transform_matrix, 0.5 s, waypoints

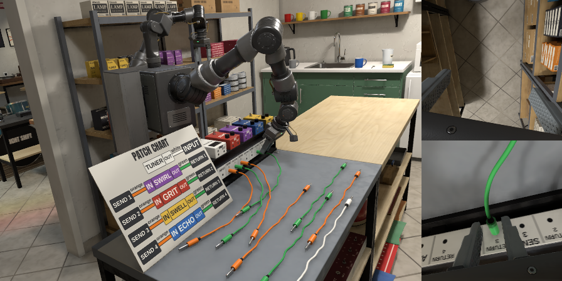R 288 -443 73, -15 50 -85, -96 -28 0, 28. L 529 285 404, 0 0 -100, 0 100 0, 110. Base. Camera -679 -1401 576, 55 77 -31, 79 -60 -9
right matrix: 0.240 -0.959 -0.148 0.288 -0.819 -0.282 0.499 -0.443 -0.520 0.001 -0.854 0.073; gripper: 0.028
left matrix: -1.000 0.000 -0.001 0.529 0.000 1.000 0.000 0.285 0.001 0.000 -1.000 0.404; gripper: 0.110
base: 0.000 0.000 0.000

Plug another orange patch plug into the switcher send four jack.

right matrix: -0.160 -0.977 0.143 0.270 -0.851 0.210 0.482 -0.546 -0.500 -0.045 -0.865 0.100
left matrix: -1.000 0.000 0.000 0.528 0.000 1.000 0.000 0.285 0.000 0.000 -1.000 0.404
